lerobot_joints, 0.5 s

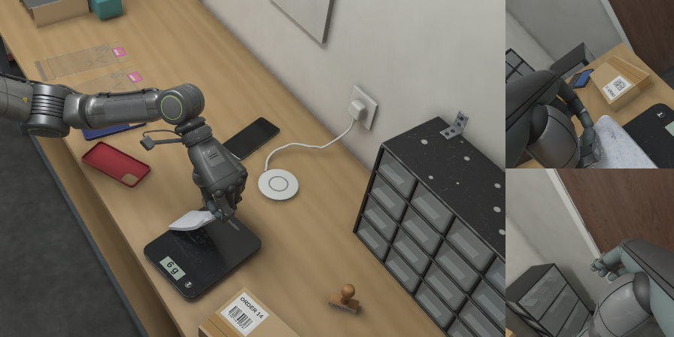R joints -6 66 97 87 -15 47, 619 -578 222, 58 68 -45, 78 -61 9, 114, tips 18 -13 147, 25 124 148, 5 125 149, -15 125 145, -33 123 122. L joints 28 33 87 61 -72 -32, 723 336 126, 16 -16 -97, -74 64 -23, 0, tips 21 -46 127, 22 -63 129, 8 -54 74, -12 -51 67, -26 -50 60. Torso joints 862. Camera 861 -404 1123, -7 66 -74, 98 17 7
{"right_j1.pos": -6.3, "right_j2.pos": 66.3, "right_j3.pos": 97.1, "right_j4.pos": 87.1, "right_j5.pos": -15.4, "right_j6.pos": 46.6, "right_grip.pos": 100, "right_thumb_x.pos": 17.7, "right_thumb_y.pos": -12.6, "right_thumb_z.pos": 147.0, "right_index_x.pos": 25.1, "right_index_y.pos": 124.1, "right_index_z.pos": 148.4, "right_middle_x.pos": 4.7, "right_middle_y.pos": 124.6, "right_middle_z.pos": 149.1, "right_ring_x.pos": -14.9, "right_ring_y.pos": 125.1, "right_ring_z.pos": 144.7, "right_little_x.pos": -33.4, "right_little_y.pos": 122.9, "right_little_z.pos": 122.4, "left_j1.pos": 28.2, "left_j2.pos": 32.6, "left_j3.pos": 86.8, "left_j4.pos": 61.4, "left_j5.pos": -71.6, "left_j6.pos": -32.2, "left_grip.pos": 0, "left_thumb_x.pos": 20.8, "left_thumb_y.pos": -46.4, "left_thumb_z.pos": 127.2, "left_index_x.pos": 22.4, "left_index_y.pos": -63.0, "left_index_z.pos": 129.5, "left_middle_x.pos": 8.0, "left_middle_y.pos": -53.9, "left_middle_z.pos": 74.4, "left_ring_x.pos": -11.9, "left_ring_y.pos": -51.0, "left_ring_z.pos": 66.6, "left_little_x.pos": -26.1, "left_little_y.pos": -49.9, "left_little_z.pos": 60.3, "t1.pos": 861.6}

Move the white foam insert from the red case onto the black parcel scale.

{"right_j1.pos": -6.3, "right_j2.pos": 66.3, "right_j3.pos": 97.1, "right_j4.pos": 87.2, "right_j5.pos": -15.4, "right_j6.pos": 46.6, "right_grip.pos": 100, "right_thumb_x.pos": 17.7, "right_thumb_y.pos": -12.6, "right_thumb_z.pos": 147.0, "right_index_x.pos": 25.1, "right_index_y.pos": 124.1, "right_index_z.pos": 148.4, "right_middle_x.pos": 4.7, "right_middle_y.pos": 124.6, "right_middle_z.pos": 149.1, "right_ring_x.pos": -14.9, "right_ring_y.pos": 125.1, "right_ring_z.pos": 144.7, "right_little_x.pos": -33.4, "right_little_y.pos": 122.9, "right_little_z.pos": 122.4, "left_j1.pos": 28.3, "left_j2.pos": 25.2, "left_j3.pos": 72.8, "left_j4.pos": 61.8, "left_j5.pos": -59.9, "left_j6.pos": -46.3, "left_grip.pos": 0, "left_thumb_x.pos": 22.2, "left_thumb_y.pos": -55.6, "left_thumb_z.pos": 122.5, "left_index_x.pos": 24.5, "left_index_y.pos": -53.9, "left_index_z.pos": 123.9, "left_middle_x.pos": 8.0, "left_middle_y.pos": -53.9, "left_middle_z.pos": 74.4, "left_ring_x.pos": -12.2, "left_ring_y.pos": -50.5, "left_ring_z.pos": 66.8, "left_little_x.pos": -25.5, "left_little_y.pos": -49.5, "left_little_z.pos": 60.6, "t1.pos": 861.6}
